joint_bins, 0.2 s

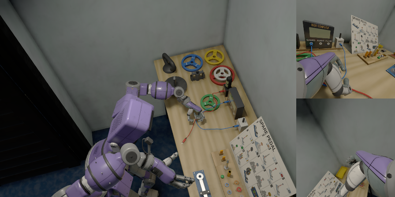R joints 35 145 39 116 119 -62 126, 383 -129 1464, 58 53 -62, 63 -77 -7, 96, tips 15 -12 123, 21 106 124, 4 106 125, -13 107 122. L joints -18 50 28 101 107 -46 -5, 355 377 899, 12 -72 -68, -98 -19 2, 14, tips 17 -27 106, 17 -67 108, 7 -43 74, -10 -40 66. Torso joints 479. Base. Camera 484 -520 2575, -23 51 -83, 96 24 -13

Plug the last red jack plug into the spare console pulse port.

128 128 128 128 128 128 128 255 128 128 128 128 128 128 128 128 128 128 128 128 142 129 117 119 142 104 104 36 128 128 128 128 128 128 128 128 128 128 128 128 128 128 128 128
